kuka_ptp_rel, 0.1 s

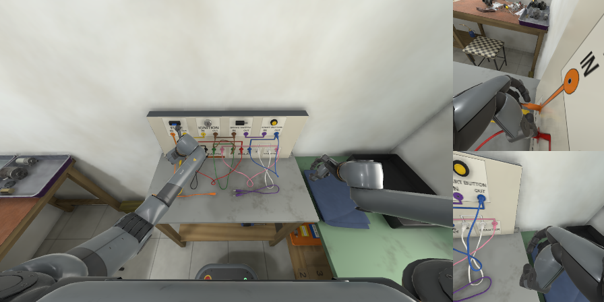R joints 54 107 -100 130 14 -32 131, 473 -352 166, 13 34 -93, 82 -57 -10, 11, tips 18 27 107, 26 66 109, 6 44 75, -13 40 67. L joints 25 12 -25 72 -13 -88 162, 656 258 76, 67 -1 -75, 41 -83 37, 12, tips 17 -27 107, 26 -67 109, 6 -43 77, -13 -41 66. Torso joints 746. Base. Head 0 49. Camera 128 0 699, 66 0 -75, 0 -100 0

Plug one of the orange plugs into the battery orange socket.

R: PTP_REL {A1 0.01, A2 0.02, A3 0.02, A4 0.08, A5 0.00, A6 -0.07, A7 0.01}
R: GRIP(11.3)
L: PTP_REL {A1 -0.43, A2 0.06, A3 0.15, A4 1.29, A5 -0.17, A6 -0.79, A7 -0.33}
L: GRIP(11.5)
L: SET_index({index_x -0.4, index_y 2.2, index_z 0.2})
